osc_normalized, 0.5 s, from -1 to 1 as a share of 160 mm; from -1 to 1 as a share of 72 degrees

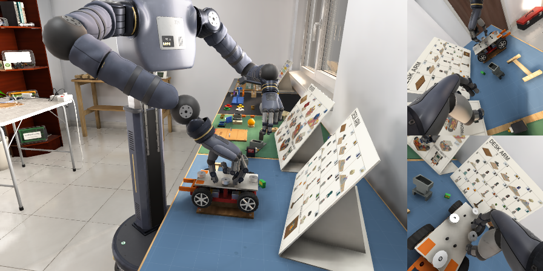R 556 -176 858, 0 0 -100, 70 71 0, 38, tips 15 21 125, 24 73 126, 6 73 125, -10 40 66, -21 39 60. L 449 169 895, 0 0 -100, -67 74 0, 37, tips 14 -20 125, 23 -73 125, 7 -73 125, -10 -40 66, -21 -39 59. Base. Camera 996 -687 1216, -68 66 -33, 70 72 0

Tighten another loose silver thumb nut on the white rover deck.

[0.011, -0.005, 0.005, -0.004, -0.001, 0.384, 0.22, 0.000, 0.000, 0.000, 0.000, 0.000, 0.000, 0.000, 0.000, 0.000, 0.000, 0.000, 0.000, 0.000, 0.000, 0.000, 0.000, 0.000, 0.000, 0.000, 0.000, 0.000, 0.22, 0.000, 0.000, 0.000, 0.000, 0.000, 0.000, 0.000, 0.000, 0.000, 0.000, 0.000, 0.000, 0.000, 0.000, 0.000, 0.000, 0.000, 0.000]
